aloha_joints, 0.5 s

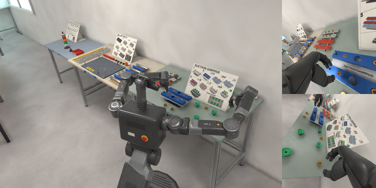R joints 118 82 -95 75 117 -83 -50, 456 -518 1010, 0 0 -100, 71 71 0, 34, tips 14 22 125, 24 71 126, 6 71 125, -10 40 66, -22 39 59. L joints 108 19 -93 90 64 -95 100, 574 61 975, 3 -4 -100, -87 -50 -1, 30, tips 15 -23 125, 23 -68 126, 6 -68 125, -10 -41 60, -21 -39 53. Torso joints 221. Base. Camera -957 -630 2066, 70 44 -55, 47 -88 -11
[1.888, 0.334, -1.621, 1.575, 1.114, -1.658, 1.743, 0.31, 0.015, -0.023, 0.125, 0.023, -0.068, 0.126, 0.006, -0.068, 0.125, -0.010, -0.041, 0.060, -0.021, -0.039, 0.053, 2.066, 1.423, -1.664, 1.303, 2.050, -1.445, -0.868, 0.35, 0.014, 0.022, 0.125, 0.024, 0.071, 0.126, 0.006, 0.071, 0.125, -0.010, 0.040, 0.066, -0.022, 0.039, 0.059, 0.221, 0.000, 0.000, 0.000]

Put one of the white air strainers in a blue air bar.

[1.988, 0.535, -1.575, 1.635, 1.186, -1.678, 1.577, 0.35, 0.015, -0.022, 0.124, 0.023, -0.071, 0.125, 0.006, -0.071, 0.125, -0.010, -0.041, 0.064, -0.021, -0.039, 0.057, 2.057, 1.479, -1.623, 1.159, 2.042, -1.566, -1.033, 0.35, 0.015, 0.023, 0.125, 0.024, 0.071, 0.126, 0.006, 0.070, 0.125, -0.010, 0.040, 0.066, -0.021, 0.039, 0.060, 0.220, 0.000, 0.000, 0.000]
